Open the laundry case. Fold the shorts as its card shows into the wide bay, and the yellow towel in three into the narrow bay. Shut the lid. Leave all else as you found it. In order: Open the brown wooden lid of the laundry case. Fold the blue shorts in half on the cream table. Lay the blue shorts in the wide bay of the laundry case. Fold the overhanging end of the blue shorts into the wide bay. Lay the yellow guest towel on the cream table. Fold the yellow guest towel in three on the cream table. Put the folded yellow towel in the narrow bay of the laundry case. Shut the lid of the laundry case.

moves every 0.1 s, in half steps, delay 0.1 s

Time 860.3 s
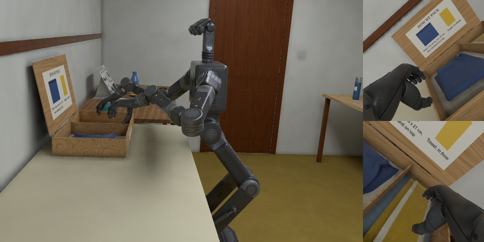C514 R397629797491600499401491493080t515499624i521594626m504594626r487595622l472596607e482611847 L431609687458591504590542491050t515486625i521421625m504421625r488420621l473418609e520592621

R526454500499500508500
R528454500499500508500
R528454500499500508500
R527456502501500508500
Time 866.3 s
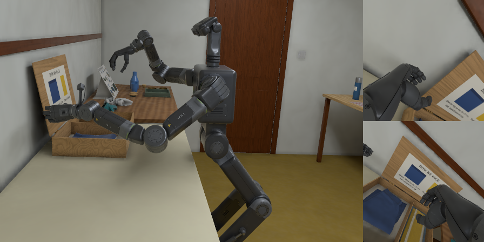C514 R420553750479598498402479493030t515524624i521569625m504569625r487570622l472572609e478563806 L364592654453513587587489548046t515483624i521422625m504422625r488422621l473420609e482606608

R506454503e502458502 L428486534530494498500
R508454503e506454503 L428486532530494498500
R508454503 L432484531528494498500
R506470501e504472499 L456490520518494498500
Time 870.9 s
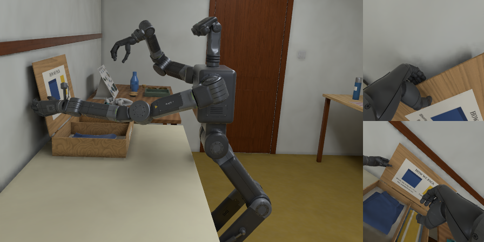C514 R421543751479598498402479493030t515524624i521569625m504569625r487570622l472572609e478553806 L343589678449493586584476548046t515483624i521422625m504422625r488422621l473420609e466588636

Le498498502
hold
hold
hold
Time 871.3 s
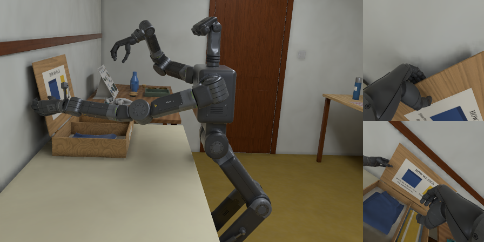C514 R421543751479598498402479493030t515524624i521569625m504569625r487570622l472572609e479553807 L343588679449493586584476548046t515483624i521422625m504422625r488422621l473420609e466588636

Lt500496500i500504500m500504500r500504500l500504500
Lt500490500i500510500m500509500r500510500l500510500
L506496497502500502500t500489500i500512500m500511500r500512500l500512500e501500492
L508496497t500489500i500512500m500511500r500511500l500512500
Lt500497500i500505500m500504500r500505500l500505500
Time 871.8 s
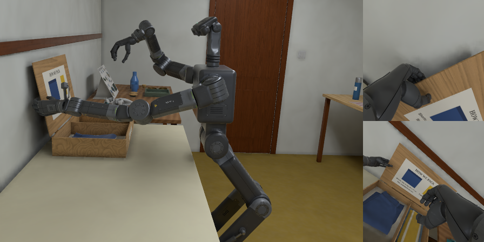C514 R421543751479598498402479493030t515524624i521569625m504569625r487570622l472572609e478553806 L344588679449492586584476548027t515474624i521433626m504432625r488433622l473430609e466588635

Lt500498500i500504500m500504500r500504500l500504500
Lt500501500i500501500m500499500
Lt501492498i500506499m500502500r500501500l500501500
Lt500499500i500501500
Lt500496499i500503499m500501500
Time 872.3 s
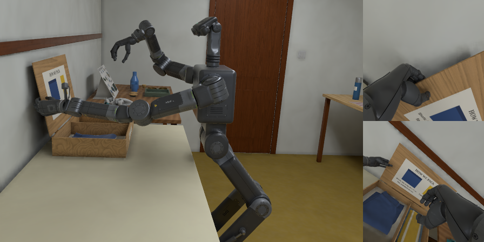C514 R421543751479598498402479493030t515524624i521569625m504569625r487570622l472572609e478553806 L344588679449492586585476548015t516468623i521440625m504436625r488438622l473436609e466589635

Lt501487496i499506498m500504499
Lt500499500i500499500m501500500
Lt500494498i500502499m500502499
Lt500496499i500504499r500506500l500506500
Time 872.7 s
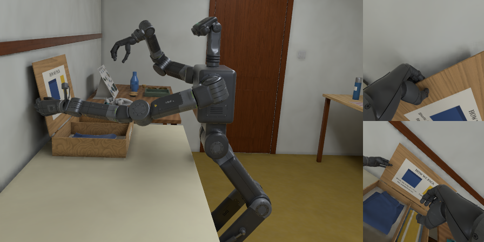C514 R421543751479598498402479493030t515524624i521569625m504569625r487570622l472572609e478553806 L344588679449492586585476548008t516463623i521442624m504438625r488437622l473436609e466589635

hold
Li500503499m500501500l500502500
Lr500503500l501502499
Lt500498500i500501500
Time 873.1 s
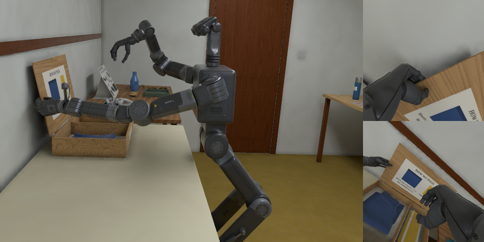C514 R421543751479598498402479493030t515524624i521569625m504569625r487570622l472572609e478553806 L344588678449492586585476548006t516463622i521444624m504440624r488443622l473438609e466589635

Lt500499500i500500501r500501499l500501500
L508496499500498502500i500501500r500500499
L514494500499498506500t500500499i500501499r500500499l500500501
L520494501497500508500t500501500i500500499m500499500r500499500l500499500
L524494501499500510500t500502500i500499499
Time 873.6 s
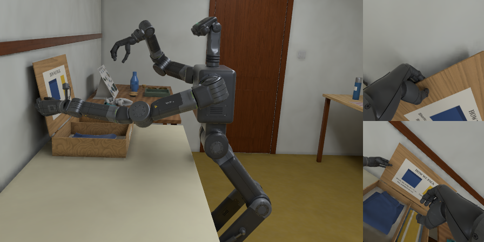C514 R421543751479598498402479493030t515524624i521569625m504569625r487570622l472572609e479553807 L345588679449491586585479548007t516463622i521443624m504440624r487442622l472437610e467592632

L524494501499500510500
L522496499499500510500t500501500
L522496499499500510500
L522496499499500510500
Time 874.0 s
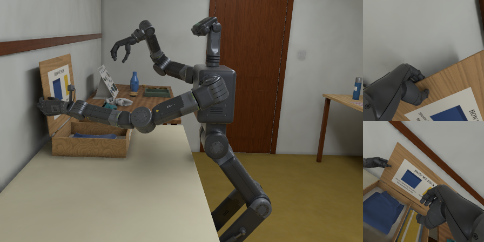C514 R421543751479598498402479493030t515524624i521569625m504569625r487570622l472572609e479553807 L349588679450488586586486548009t515465623i521441624m504439624r487441622l472436610e470597630

L522496501500500512500i500501500
L520496501500500512500
L520496501502500512500
L520498501501502510500l501501499
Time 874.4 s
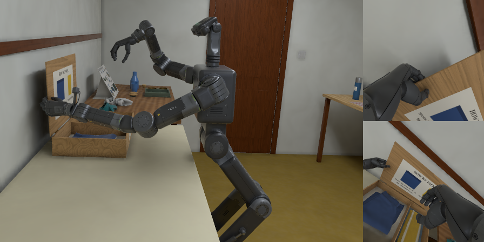C514 R421543751479598498402479493030t515524624i521569625m504569625r487570622l472572609e479553807 L353587679450485586587493549009t515465622i521442624m504439624r487441622l472435610e473602629

L520498501500502512500
L520498499500500512500
L522498499500500512500l500501500e517524520
L520498497499500510500
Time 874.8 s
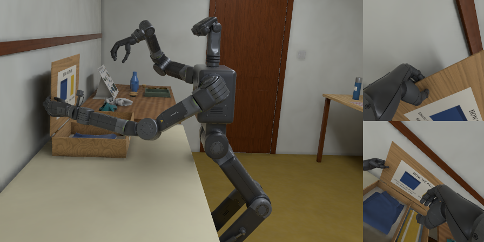C514 R421543751479598498402479493030t515524624i521569625m504569625r487570622l472572609e479553807 L356587680452481586588500548009t515465622i521442624m504439624r487441622l473436609e476608636

L520500497499500510500
L520500499500500512500
L520502499500500512500e513518522
L518500500500500512500t500499500e512514516
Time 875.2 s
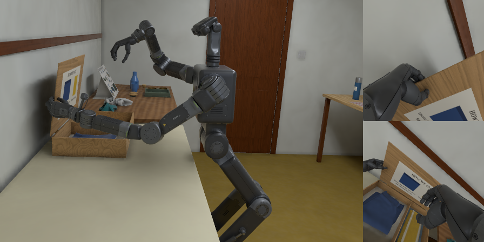C514 R421543750479598498402479493030t515524624i521569625m504569625r487570622l472572609e478553806 L360588680454478586587507548009t515465622i521442624m504439624r487441622l473437609e479612640

L516500498499500508500l499500500
hold
Ll500499500
hold
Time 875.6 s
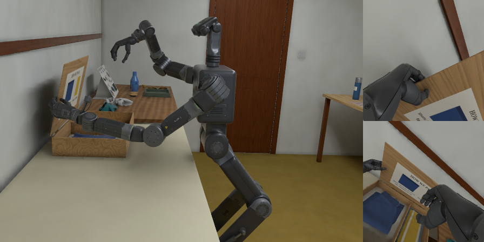C514 R421543751479598498402479493030t515524624i521569625m504569625r487570622l472572609e478553806 L362588680455476586587511548009t515465623i521442624m504439624r487441622l473436609e481614641

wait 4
L500498498t501498499
hold
hold
hold
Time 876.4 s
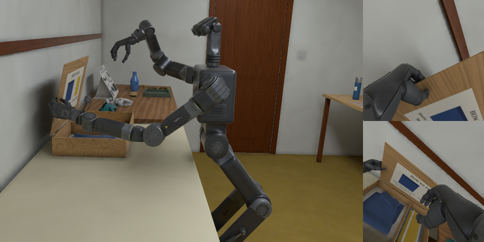C514 R421543751479598498402479493030t515524624i521569625m504569625r487570622l472572609e478553806 L362588680455477586587511548009t516465622i521442624m504439624r487441622l473436609e481613641

L508498499501500506500
L514500498501500510500t500497500
L518502500500500512500e510508513
L518500498500500512500t499500500
